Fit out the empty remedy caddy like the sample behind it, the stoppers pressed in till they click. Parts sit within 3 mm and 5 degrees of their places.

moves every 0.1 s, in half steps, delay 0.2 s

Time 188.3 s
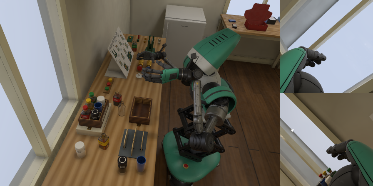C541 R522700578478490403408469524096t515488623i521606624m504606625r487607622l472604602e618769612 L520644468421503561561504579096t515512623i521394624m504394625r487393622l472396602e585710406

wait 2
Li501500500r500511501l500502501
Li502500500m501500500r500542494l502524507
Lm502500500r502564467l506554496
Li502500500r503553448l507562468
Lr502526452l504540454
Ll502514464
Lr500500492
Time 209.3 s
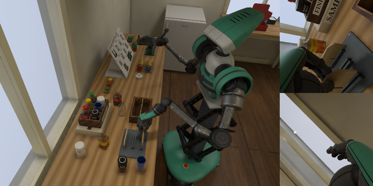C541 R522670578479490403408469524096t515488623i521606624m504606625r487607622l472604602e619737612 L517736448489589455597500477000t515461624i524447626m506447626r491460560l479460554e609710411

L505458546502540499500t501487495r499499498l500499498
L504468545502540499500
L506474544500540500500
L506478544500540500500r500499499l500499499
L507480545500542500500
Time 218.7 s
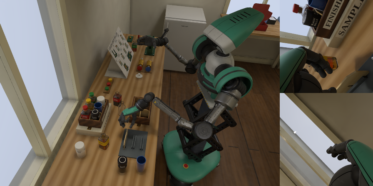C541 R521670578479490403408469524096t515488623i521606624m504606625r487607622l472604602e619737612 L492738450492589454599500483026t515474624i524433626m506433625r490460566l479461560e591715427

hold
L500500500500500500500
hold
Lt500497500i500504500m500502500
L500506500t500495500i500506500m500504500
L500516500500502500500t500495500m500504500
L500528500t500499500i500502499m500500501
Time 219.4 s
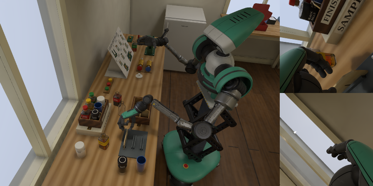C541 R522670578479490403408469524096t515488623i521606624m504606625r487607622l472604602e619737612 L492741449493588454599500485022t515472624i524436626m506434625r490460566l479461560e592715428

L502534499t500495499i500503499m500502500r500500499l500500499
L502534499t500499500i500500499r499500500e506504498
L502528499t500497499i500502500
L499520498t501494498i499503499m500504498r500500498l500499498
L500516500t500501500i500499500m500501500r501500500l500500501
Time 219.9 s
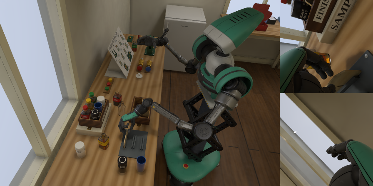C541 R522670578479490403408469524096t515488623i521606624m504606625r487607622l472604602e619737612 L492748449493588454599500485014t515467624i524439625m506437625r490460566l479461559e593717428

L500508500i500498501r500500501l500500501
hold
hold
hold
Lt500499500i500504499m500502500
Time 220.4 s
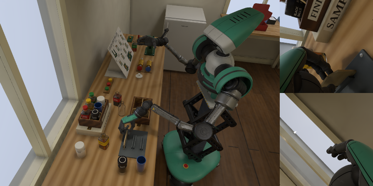C541 R522670578479490403408469524096t515488623i521606624m504606625r487607622l472604602e619737612 L492751449493588454599500485014t515468624i524438626m506439625r490460566l479461560e594717428

Lt500496500i500506499m500505500
hold
Li500504500m500505500
Lt500497500i500504500m500505500
Lt500497500m500505500
Lt500497500i500504500m500505500
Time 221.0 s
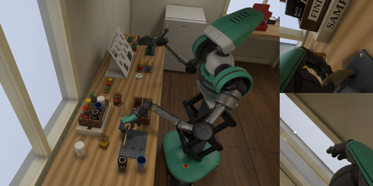C541 R522670578479490403408469524096t515488623i521606624m504606625r487607622l472604602e619737612 L492751449493588454599500485003t515464624i524446625m506446625r490460566l479461560e594717428

Lt500499500i499500500m500501500
Lt501493498i499502499m500502498r500500498l500500498
Lt501487496i499504498m499504497r500500497l501500497
L500498500t501486495i499506498m499506497
L500480500i499507498m499507497r500500497l501499497
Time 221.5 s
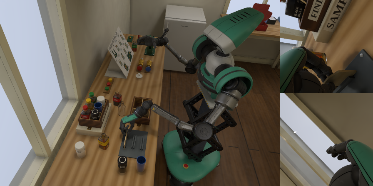C541 R522670578479490403408469524096t515488623i521606624m504606625r487607622l472604602e619737612 L492751449493588454599500485000t515462624i523446625m506447625r490460565l478461558e594717428

L501458502500502500500r500500497
L503432508500506500500l501500498
L509416518500512500500r500500497l500500498
L517414532500522500500
L526424543500530500500r500499497l500500498
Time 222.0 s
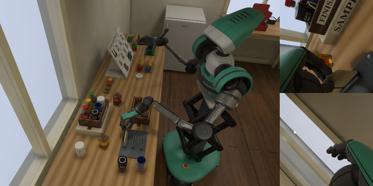C541 R522670578479490403408469524096t515488623i521606624m504606625r487607622l472604602e619737612 L492739451491588454598500480000t515462624i524447625m506447625r490460561l479460555e592715426

L528440549500536497500
L529452551500538497500r500499498l500499498
L529464554502538499500
L530472552500538500500
L530478552500538500500r500499499l500499499
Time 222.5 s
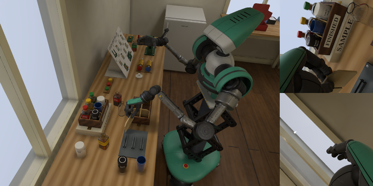C541 R522670578479490403408469524096t515488623i521606624m504606625r487607622l472604602e619737612 L499724465476589460586500449000t515462624i524447625m506447625r490459558l478459552e592711423

L530482552500538500500
L529484554502538499500
L527486552502540499500r500499499
L529486551502540499500
L529486551500538500500
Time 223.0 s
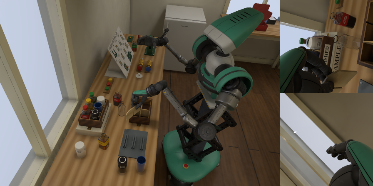C541 R522670578479490403408469524096t515488623i521606624m504606625r487607622l472604602e619737612 L506720477465588469566500425000t515462624i524447625m506447625r490458557l478458551e593711422

L529486551500538500500
L527488552502538499500
L527490552502538499500
L527492552500538500500
L529496551500538500500
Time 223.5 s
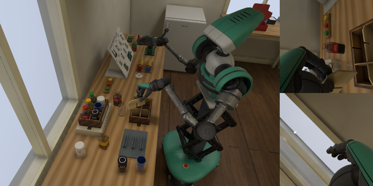C541 R522670578479490403408469524096t515488623i521606624m504606625r487607622l472604602e619737612 L513716492456588484534500406000t515462624i524447625m506447625r490458556l478458551e592710423

L529502551502538499500
L529510551502540499500
L526518551500540500500
L524536547500536500500
L523550543500530500500
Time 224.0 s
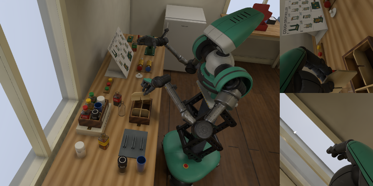C541 R522670578479490403408469524096t515488623i521606624m504606625r487607622l472604602e619737612 L520718505453588498504500400000t515462624i524447625m506447625r490458556l478458551e590711426

L518558529502522499500i498507497r499499500
L508552514500512500500
L504542505
L501530502500502500500
L502516499
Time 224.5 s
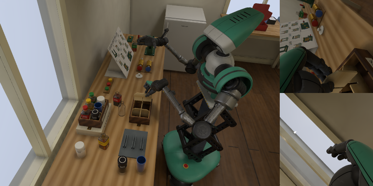C541 R522670578479490403408469524096t515488623i521606624m504606625r487607622l472604602e619737612 L523730512453588506487499401000t515462624i524448625m506447625r489457556l478458551e592716428

hold
hold
hold
L500508500504502502500
L502518499508504504500
L500524497509506505500
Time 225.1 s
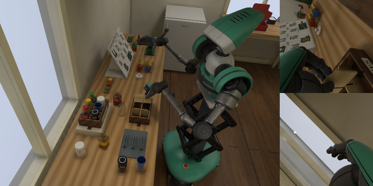C541 R522670578479490403408469524096t515488623i521606624m504606625r487607622l472604602e619737612 L523734512453588508485501401000t515462624i524448625m506448625r489457556l478458551e593717428

L500522497509506505500
L500518500
L500512500
L501508502
L501506502
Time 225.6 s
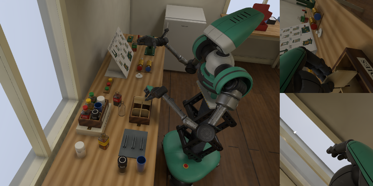C541 R522670578479490403408469524096t515488623i521606624m504606625r487607622l472604602e619737612 L523738512451586514482506402000t515462624i524448625m506448625r489457556l478458551e597719426

L503504500
L504502499
hold
L500502500499502496500
L496502501500502493500
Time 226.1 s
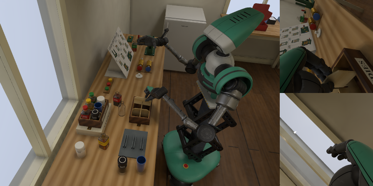C541 R522670578479490403408469524096t515488623i521606624m504606625r487607622l472604602e619737612 L524739512451586514482506402000t515462624i524448625m506448625r489457556l478458551e598720426

L496502501500500493500
L497502500
hold
hold
hold
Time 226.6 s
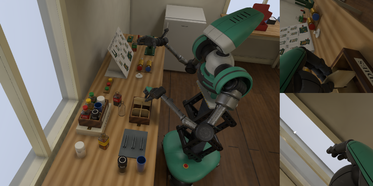C541 R522670578479490403408469524096t515488623i521606624m504606625r487607622l472604602e619737612 L523740512455588514482506402000t515462624i524448625m506448625r489457556l478458551e597719427

L500514500
L500530500
L500538500
L500536500499502498500
L501532502
L501528502
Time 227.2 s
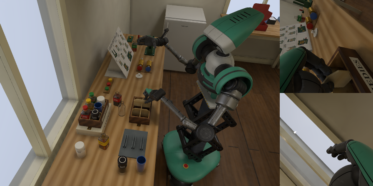C541 R522670578479490403408469524096t515488623i521606624m504606625r487607622l472604602e619737612 L523745512455588514482506402000t515462624i524448625m506448625r489457556l478458551e598721428

L502520499
L502512499
L502506499
hold
hold
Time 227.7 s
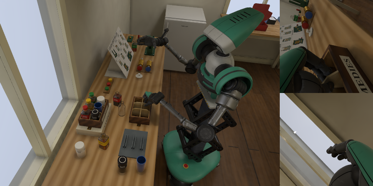C541 R522670578479490403408469524096t515488623i521606624m504606625r487607622l472604602e619737612 L523751512455588514482506402000t515462624i523448625m506448625r489457556l478458551e599722428

L502500499t501490497i499505498m500504498
L502498499t500497499i500502499m500502499
Lt500501500i500499500m500499500
L502496499t500501500i500499500m500499500
L500478500t500502500i500498500m500498500
L499456498t500502500i500498500m500497500
L496430488500498500500t500506500i500493500m500493500r500501501l500501501
L492420473500496500500t501511500i500487500m500487500r500500503l500500503
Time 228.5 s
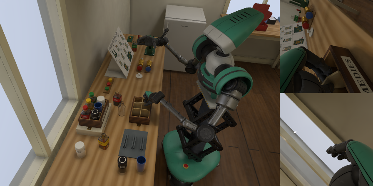C541 R522670578479490403408469524096t515488623i521606624m504606625r487607622l472604602e619737612 L523747512455588514481506402004t514465624i524445625m506445625r489457556l478458551e598721428

L483426448500490500500t501515500i500483500m500483500r500502506l500501503
L476446423499484498500t501518500i500481500m500481500r500501503l501503504
L470468405499482498500t500519500i500481500m500482500r501503504l501502505
L467482394497480500500t500519500i500482500m500482500r501502504l501500503
L466492390497478500500i500486500m500487500l501499503
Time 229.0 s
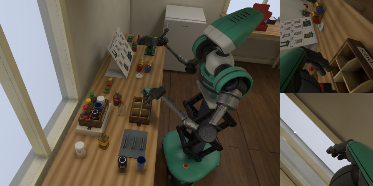C541 R522670578479490403408469524096t515488623i521606624m504606625r487607622l472604602e619737612 L518731497455589509491505401048t515485624i524422625m506422625r490459561l478461556e598714421

L466496390498478501500t500507500i500492500m500492500r500500502l501500502
L466498393498480501500r500499501
L466498393497480500500r499499501
L466498393497478500500
L467498392497478500500
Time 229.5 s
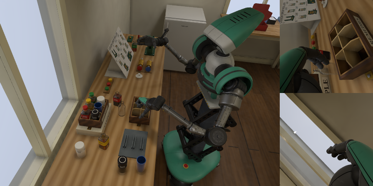C541 R522670578479490403408469524096t515488623i521606624m504606625r487607622l472604602e619737612 L509730466454589498511504401074t515498624i524409625m506409625r490460565l479461559e604709413

L466498390497478500500
L466498390497478500500
L466498393497478500500
L466496393498480501500
L466496393498480501500
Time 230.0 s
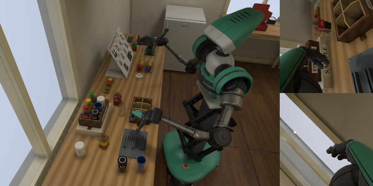C541 R522670578479490403408469524096t515488623i521606624m504606625r487607622l472604602e619737612 L500730437456589488530502405074t515498624i524409625m506409625r490460566l479461559e606705409

L467498392497478500500
L464496391497478500500
L465498396497478500500
L469506408497482500500
L477516424497484502500
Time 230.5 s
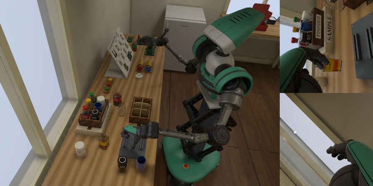C541 R522670578479490403408469524096t515488623i521606624m504606625r487607622l472604602e619737612 L492730412459589480546501411074t515498624i524409625m506409625r490460566l479461559e601701410

L485524451497490502500
L491528475498494501500
L497522492
hold
hold
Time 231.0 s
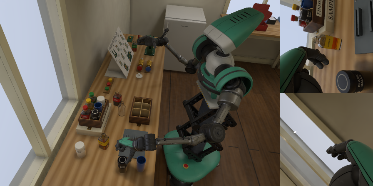C541 R522670578479490403408469524096t515488623i521606624m504606625r487607622l472604602e619737612 L489735400460589476553500415074t515498624i524409625m506409625r490460566l479461559e597701412

hold
L500508500t500495500i500505500m500505500
L498520501i500502500m500502499
L498532501t500498500i500502500m500502500e500502503
L500536500t500498500i500501500m500501500
L502534499t500493500i500505500m500504500r500500499l500500499
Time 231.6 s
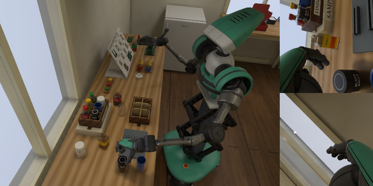C541 R522670578479490403408469524096t515488623i521606624m504606625r487607622l472604602e620737612 L488738401460588476553500415067t515494624i524412625m506412625r490460566l479461559e597702413

L503530500t500498500i500501500m500501500r501500500l500500501
L500522500t500493500i500504500m500504500r500500499l500500499
L500516500t500503500i500499500m500499500r500500501l500500501
hold
Lt500504500
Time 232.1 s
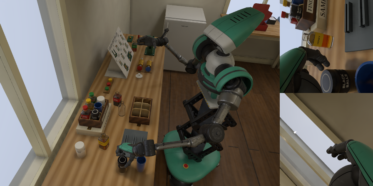C541 R522670578479490403408469524096t515488623i521606624m504606625r487607622l472604602e620737612 L489746400460589476553500415058t515489624i524415625m506415625r490460565l479461559e597703414

hold
L500500500
L500500500t500497500i500503500m500503500
Lt500495500i500505500m500505500
Li500505500
Lt500496500i500505500m500505500
Lt500496500i500505500m500505500
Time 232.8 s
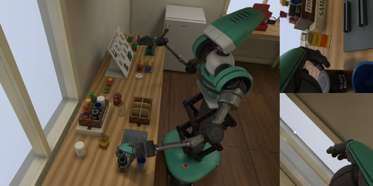C541 R522670578479490403408469524096t515488623i521606624m504606625r487607622l472604602e620737612 L489746400460588476553500415056t515489624i524418625m506417625r490460566l478461560e597703414

Lt500496500i500505500m500505500
Lt500496500i500505500m500505500
Lt500502500i500505500m500505500
Li500505500m500505500
Lt500497500i500501500m501500500
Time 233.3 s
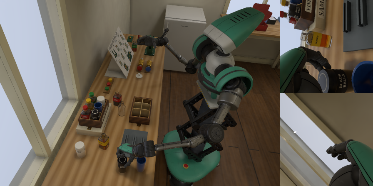C541 R522670578479490403408469524096t515488623i521606624m504606625r487607622l472604602e620737612 L489746400460588476553500415047t515486625i524424625m506424625r490460566l478461560e597703414

Lt500489499i500501500m500501500r500500498l501500498
Lt501482498i499503499m500502499r500500497l501500497
L500496500t501483498i499506499m500505499
L500478500t501484498i499509499m500509498r500500497l501500497
L500456503r500500497
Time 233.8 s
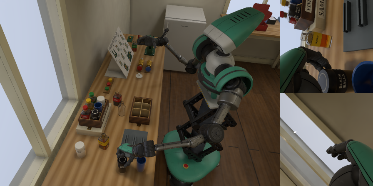C541 R522670578479490403408469524096t515488623i521606624m504606625r487607622l472604602e620737612 L489746400460589476553500415044t515483624i524424625m506424626r490460564l479461558e597703414

L502428509500502500500t501486498l501500497
L506410518i499509498r500500497
L512404536500504500500
L520412553500506500500t501485497r500499497l500500498
L528430572502508499500
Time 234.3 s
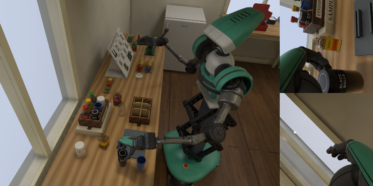C541 R522670578479490403408469523096t515488623i521606624m504606625r487607622l472604602e620737612 L489729404460588476551500414044t515484625i524426626m506425626r490460560l479461554e598699411

L531442587502510499500
L536456599500512500500t501484498i499507499m500507498r500499498l500499499
L538464605500512500500e520498487
L539474606502512499500
L540480608502512499500r499499499l500499499
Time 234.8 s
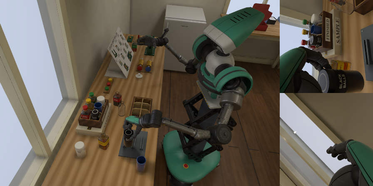C541 R522670578479490403408469523096t515488623i521606624m504606625r487607622l472604602e620737612 L498715426458588479544500410044t515484624i524426625m506425626r490459557l479460552e604698407

L541482610502514499500
L541484610500514500500
L540482611501514502500r500498499l500499499
L540482611503512500500
L538484609502512499500
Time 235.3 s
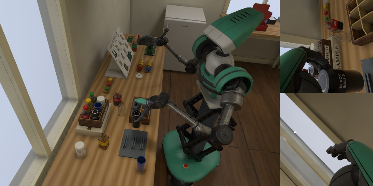C541 R522670578479490403408469523096t515488623i521606624m504606625r487607622l472604602e619737612 L509710457456588485532500405044t515484624i524426626m506425626r490457556l478458551e604700408

L538490605502512499500
L537504600500512500500
L535520592500510500500
L528540576500510500500
L522556559
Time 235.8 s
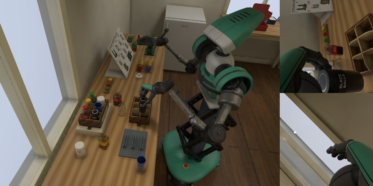C541 R522670578479490403408469524096t515488623i521606624m504606625r487607622l472604602e619737612 L518711483455588489523500403044t515484624i524426626m506425626r490457555l478458550e598703413

L515560536502504499500
L509556518
L503542508500502500500
L502530503
L500516500
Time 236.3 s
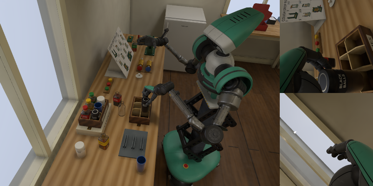C541 R522670578479490403408469524096t515488623i521606624m504606625r487607622l472604602e619737612 L520723490455589491520500402044t515484624i524426626m506425626r490457555l478458550e600709415

hold
hold
hold
L504508495504500502500
L504518492507500502500
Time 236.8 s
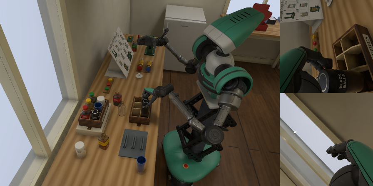C541 R522670578479490403408469524096t515488623i521606624m504606625r487607622l472604602e619737612 L520726490455589491520500402044t515484624i524426626m506425626r490457555l478458550e601710415

L504530495506500501500
L502534499
L501546502
L498554501
L500552500t502484498m499508498
